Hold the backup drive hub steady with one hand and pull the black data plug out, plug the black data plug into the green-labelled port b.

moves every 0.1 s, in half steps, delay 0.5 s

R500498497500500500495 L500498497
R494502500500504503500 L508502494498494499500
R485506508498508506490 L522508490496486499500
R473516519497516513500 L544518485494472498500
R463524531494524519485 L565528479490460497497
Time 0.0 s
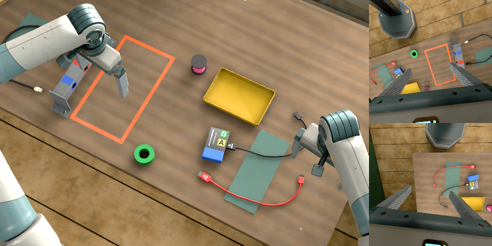C566 R574873379500600500421500561128e590818296 L436858437500600500421500561128e367792387

R452536541492532525500 L586542474485444495500
R439546550491540532483 L604556468484432494500e572504536
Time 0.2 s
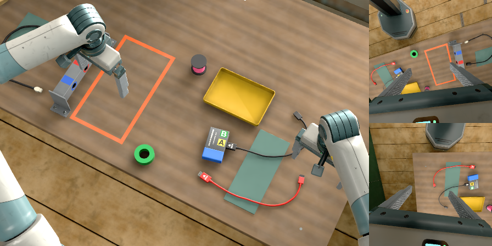C566 R574873379500600500421500561123e590818296 L436858437500600500420500561128e367792387

R431556556489546538500 L617570466480422493500e566532552
R424564561487550539484 L623582464478414492497e564548558
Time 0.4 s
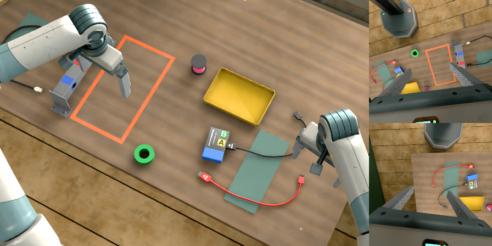C566 R572874380498600499422499563113e590819297 L438859437501600499418501557128e368791388

R423570563488552542500 L625590465477410490500e560556559
R424574561488554542483 L623596464477408490500e555560555
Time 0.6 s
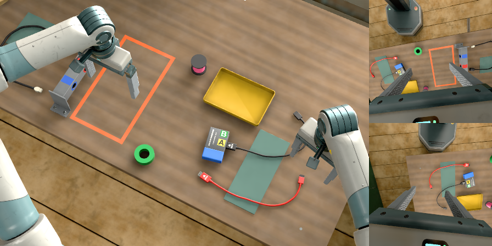C566 R569876383492600498427496569098e588821300 L444862435502600496411504546125e371790389

R426578558488554542500 L619602465478408489500
R429580555488554542490 L615608467478408489500e556552543
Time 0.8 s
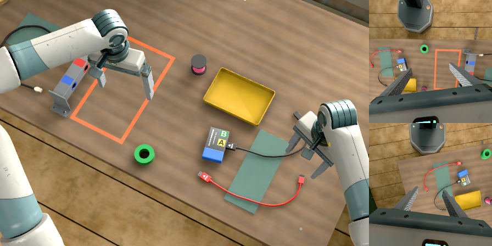C566 R564880388482598496437492577081e586824305 L453867433504600491404506527125e377789391

R432584552488554542500 L610614470478408489500e556554540
R434584552489554543500 L606618472475406489497e561550536
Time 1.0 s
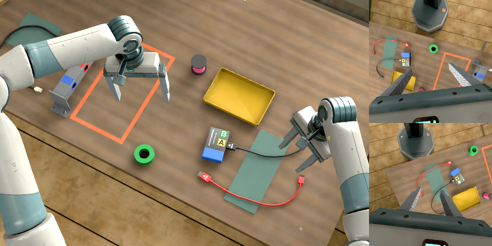C566 R557886393470595496450488586065e584830310 L463874430509599487400509501122e383793396

R441582547489550541500 L593614477478412489497e563542531
R449574541490546536500 L579602481481422492500e556542527
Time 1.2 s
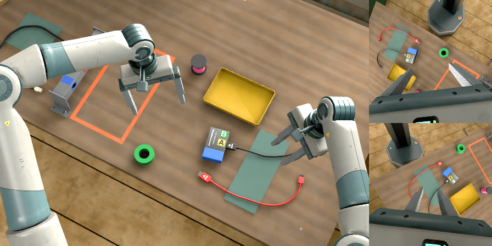C566 R551893399458591497466487593048e582836314 L474883428515598483404510474122e388797400

R460560531491538529500 L564584484485436493500e546542523
R469546524493530523500 L549568486488450492500e543534518
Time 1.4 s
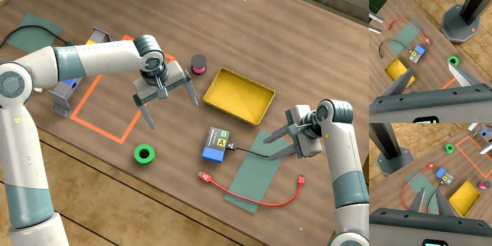C566 R545900404448585501482488598038e580844317 L483892425522596482415510449122e392800403

R479534516496522517500 L535550490492464493500
R484524510498516511500 L522534493494474495500
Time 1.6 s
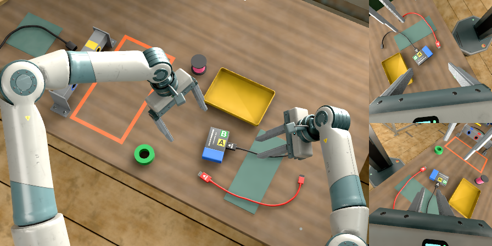C566 R539907408438578507499490600038e580852317 L492902423529594483432507427119e397804406

R490514505499510507500 L515522495497484497500
R496508502 L508512497498490499500
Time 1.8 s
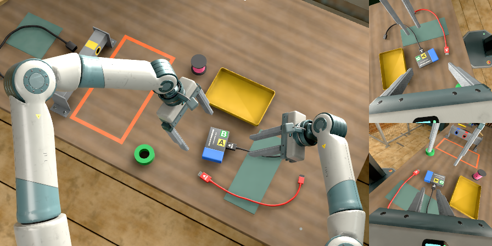C566 R535914412432572513513495599038e580859317 L499911422534593485450504414119e403807408

R498502499500502503500
hold
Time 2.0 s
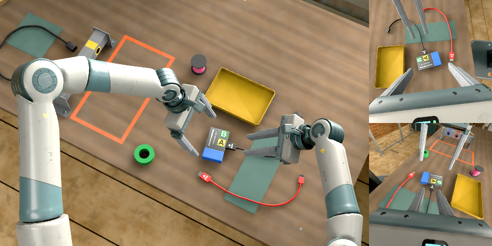C566 R533918414428568517521498598038e580864317 L503917421538592486463502407119e406810410

hold
hold
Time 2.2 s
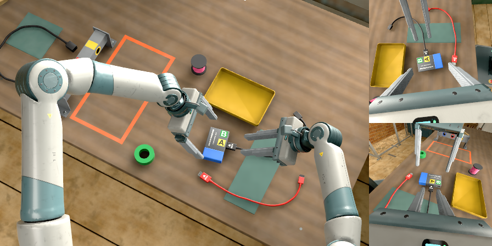C566 R531920415427565520526500597038e580867316 L505920421540591488469501405119e408810410

hold
L501496496
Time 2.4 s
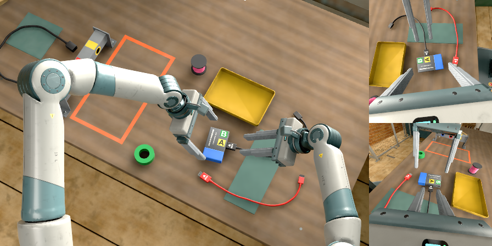C566 R531920415427565521527500596038e580868316 L505921421540591488472500404119e410811410

R500496494 L501496493
hold
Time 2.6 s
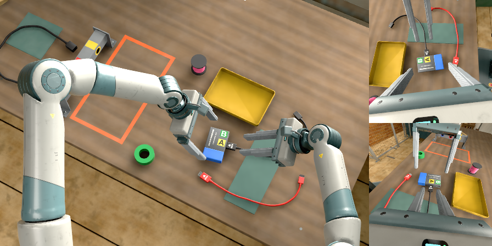C566 R531921416426564521527500596038e580869316 L505921421541591488472500404119e410811410

L500496494
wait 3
R493506499 L504506498
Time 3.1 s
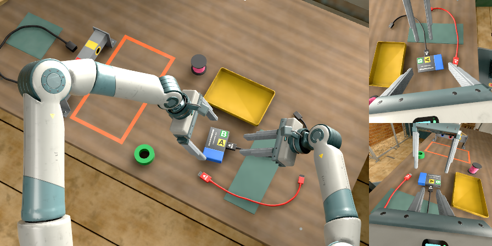C566 R531921415426564521527500596038e580869316 L505921421541591488472500404119e410810410

R486514501500500500496 L507514498500500500496
R474528506 L513526498
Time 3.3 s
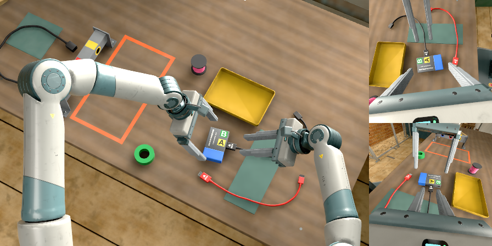C566 R531920415426564521527500596038e580869316 L505921420541591489472500404119e410810410

R465536510 L517534496
R461540509501502498500 L518538494
R462536507 L515536495500498500500
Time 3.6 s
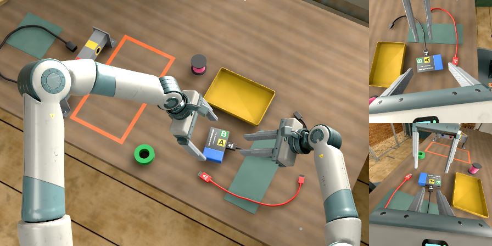C566 R531920415426564521527500596038e580869316 L505921420541591488472500404119e410810410

R469526505 L512528495
R479518503500500500497 L510518495
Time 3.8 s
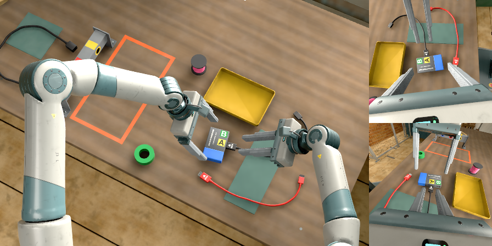C566 R530922416426564521527500596034e580869316 L506922421541591488472500404115e411811410

R489508501500500500497
hold
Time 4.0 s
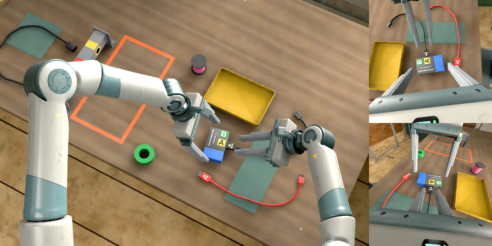C566 R527925417426564521527500596034e578871317 L507926420540591488472500404115e413812411

hold
L500498497500500500471
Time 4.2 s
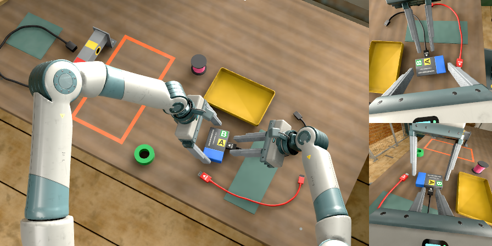C566 R524928418427564521528500596034e577873318 L509929420541591488472500404115e415814412

hold
L500498497
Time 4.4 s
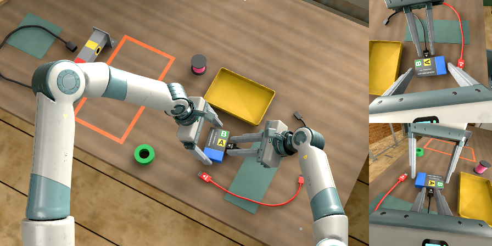C566 R522930418427564521528500596031e576874319 L510930420541591488473500404115e417815412

hold
L500500497
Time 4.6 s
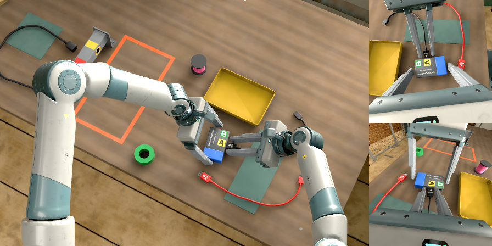C566 R522930418427565521528500596031e575875319 L510931420541591488473500404115e417816412

L500506497
R500498497500500500469 L500512497
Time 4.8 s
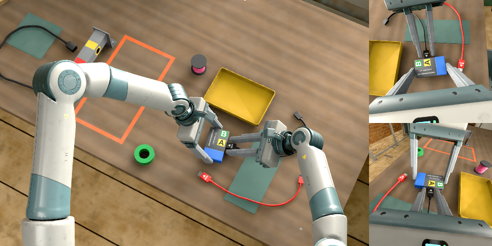C566 R521930418427565521528500596031e575875319 L510931420541591488473500404099e417816412

L500520497
L500528497
L500530497
hold
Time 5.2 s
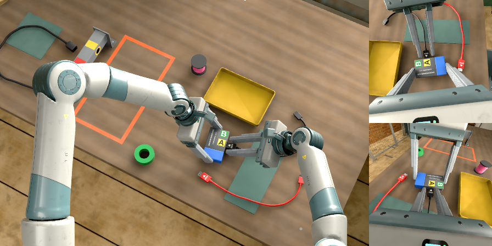C566 R522930418427565521528500596031e575875319 L510931420541591488473500404099e417816412

hold
R504500495 L498530499
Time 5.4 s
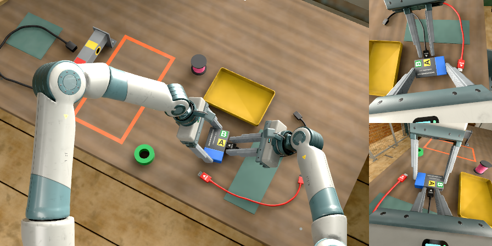C566 R522930418427565522528500596020e575875319 L510931420541591488473500404099e417816412

R510500495500498500500
R516500493500498497500 L496530499
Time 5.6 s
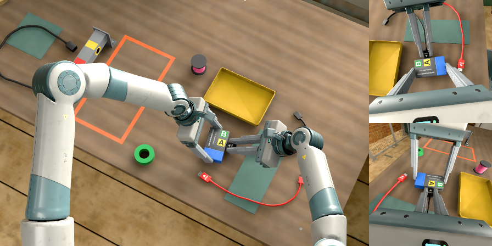C566 R522930418427565522528500596019e575875319 L510931420541591488473500404099e417816413

R523498491 L492530501
R530498489498500496500 L489530501
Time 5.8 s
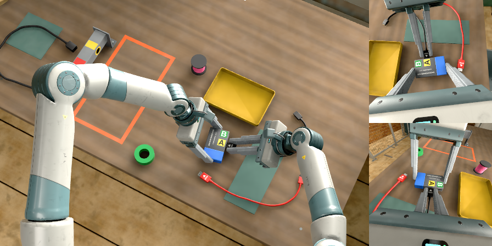C566 R522930418427565522528500596019e575875319 L510931420541590488473500404099e417817413

R537498487
R543498487497500495500
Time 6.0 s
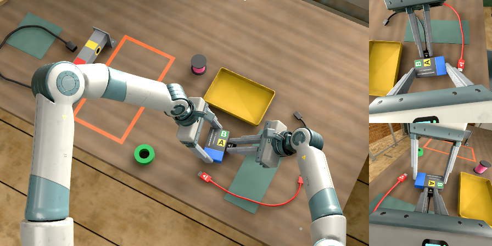C566 R522930418427565522528500596019e575875319 L510931420541590488473500404099e417817413

R536500489 L489530501
R515500495 L493530499
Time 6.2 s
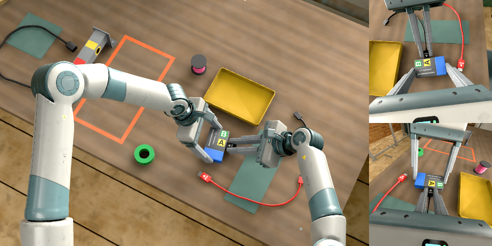C566 R522930418427564522528499596019e575875319 L510931420542590488473500404099e417817413

R506500500500500500500 L497530497
R499500510500500503500
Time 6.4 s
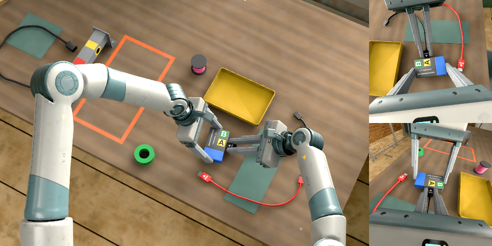C566 R522930418427565522528499596019e575875319 L510931420542590488472500404099e416817413

R499500520503500505500 L500530497
R494500532 L500530497
